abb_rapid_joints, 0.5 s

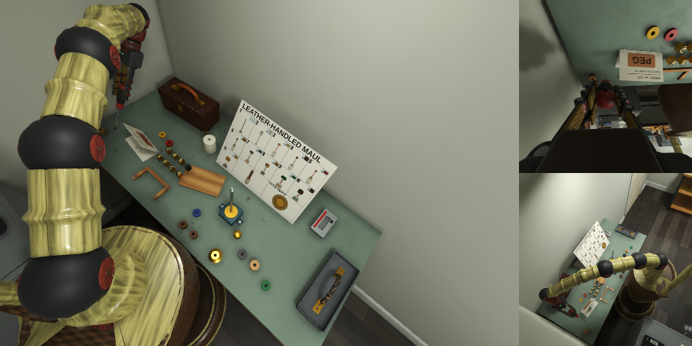R joints -18 61 13 40 23 92 41, 675 326 176, -51 25 -83, -46 -89 2, 31. Torso joints 234. Base. Camera 54 -276 886, 50 0 -87, 20 -97 12
MoveAbsJ [-18.0,60.7,13.1,39.5,23.2,92.3,41.4], vmax, fine, tool0;
g_MoveTo 30.7;
Set_torso [233.9];
Set_base [0.0,0.0,0.0];

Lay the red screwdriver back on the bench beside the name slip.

MoveAbsJ [-18.0,64.5,12.0,36.7,23.7,93.0,39.4], vmax, fine, tool0;
g_MoveTo 21.4;
